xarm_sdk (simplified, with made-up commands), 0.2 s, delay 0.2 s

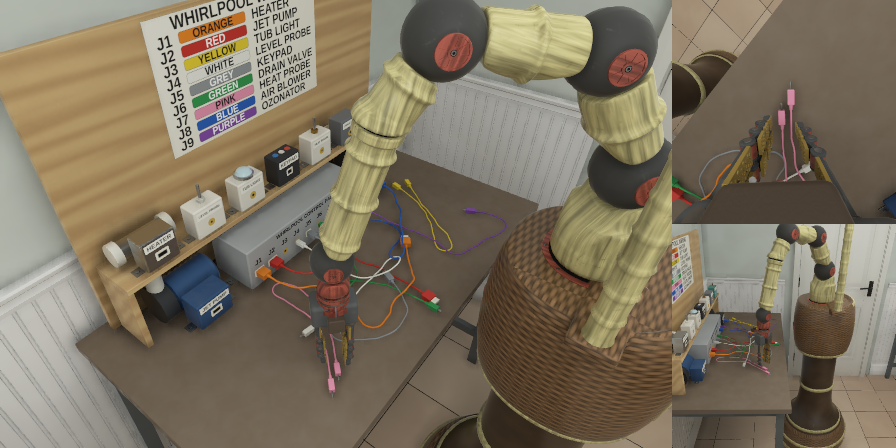R 394 331 898, 0 -1 -100, 69 73 -1, 37. Base. Camera -1 813 1777, 48 -60 -64, -78 -62 -1
arm.set_servo_cartesian([393.8, 330.9, 898.0, -179.4, 0.3, 136.7])
arm.set_gripper_position(235)
base.move(0.0, 0.0, 0.0)

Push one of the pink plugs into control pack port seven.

arm.set_servo_cartesian([393.8, 331.0, 894.5, -179.8, 0.0, 136.9])
base.move(0.2, 0.0, 0.0)
